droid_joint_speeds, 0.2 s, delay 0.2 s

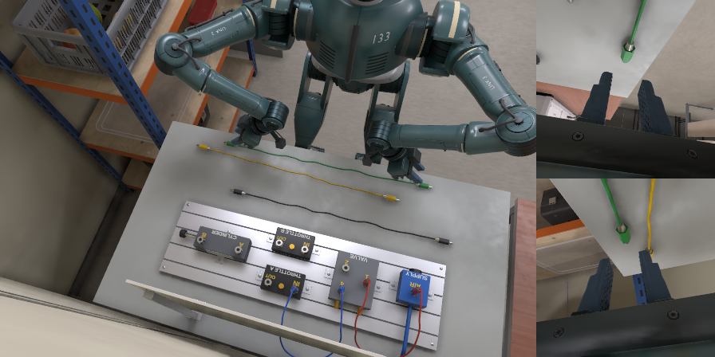R joints 106 41 -129 132 -100 101 0, 310 -293 826, 0 -64 -77, 100 0 0, 30. L joints 103 33 -123 130 -95 103 6, 306 248 830, 0 64 -77, -100 0 0, 30. Torso joints 303. Base. Camera 871 63 1893, -38 -19 -91, -28 96 -8

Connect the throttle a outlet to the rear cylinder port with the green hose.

[-0.17, 0.07, -0.17, -0.09, -0.30, -0.13, -0.03, 0.72, -0.17, 0.08, -0.20, -0.09, -0.32, -0.14, -0.05, 0.72, 0.000, 0.000, 0.000, 0.00]
